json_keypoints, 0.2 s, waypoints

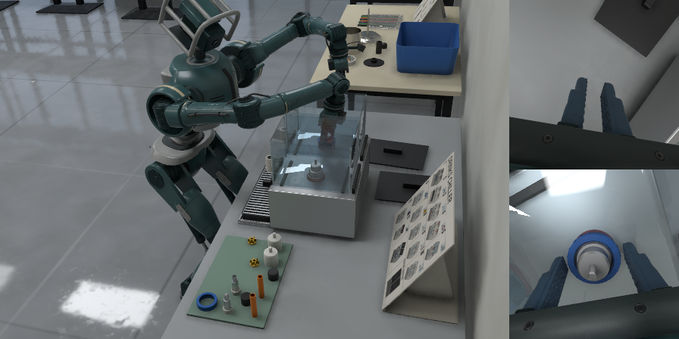R 504 25 195, -16 -1 -99, -5 100 -1, 66. L 432 328 243, 13 4 -99, 49 -87 3, 18. Base. Camera 1195 -1468 1158, -46 70 -55, 85 51 -7
{"right": {"points": [523.8, 27.2, 313.5, 506.2, -17.4, 195.4, 501.9, 68.4, 194.9]}, "left": {"points": [415.6, 323.7, 362.2, 441.1, 311.8, 244.0, 422.4, 344.7, 242.8]}, "base": [0.0, 0.0, 0.000]}

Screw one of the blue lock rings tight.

{"right": {"points": [520.7, 37.3, 313.3, 525.4, -11.4, 195.6, 482.6, 63.0, 194.4]}, "left": {"points": [415.7, 323.9, 362.2, 440.6, 311.4, 244.0, 422.1, 344.4, 242.7]}, "base": [0.1, -0.2, 0.000]}
